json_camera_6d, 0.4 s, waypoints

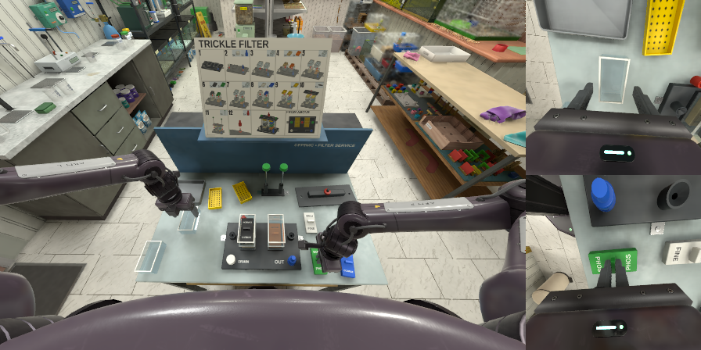R 206 303 631, 0 62 79, -1 -79 62, 7. L -303 153 687, 1 61 79, 100 -1 0, 74. Base. Head 0 52. Camera 725, 0 -61 -79
{"right": {"position": [0.206, 0.303, 0.631], "rotation": [-1.000, 0.005, -0.005, -0.007, -0.788, 0.615], "gripper": 0.007}, "left": {"position": [-0.303, 0.153, 0.687], "rotation": [-0.002, -0.789, 0.614, 1.000, -0.005, -0.004], "gripper": 0.074}, "base": [0.000, 0.000, 0.000], "head": [0.000, 0.909]}

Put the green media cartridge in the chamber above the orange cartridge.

{"right": {"position": [0.126, 0.200, 0.570], "rotation": [-1.000, -0.003, -0.001, 0.002, -0.788, 0.615], "gripper": 0.000}, "left": {"position": [-0.304, 0.153, 0.687], "rotation": [-0.002, -0.789, 0.614, 1.000, -0.005, -0.004], "gripper": 0.074}, "base": [0.000, 0.000, 0.000], "head": [-0.002, 0.909]}
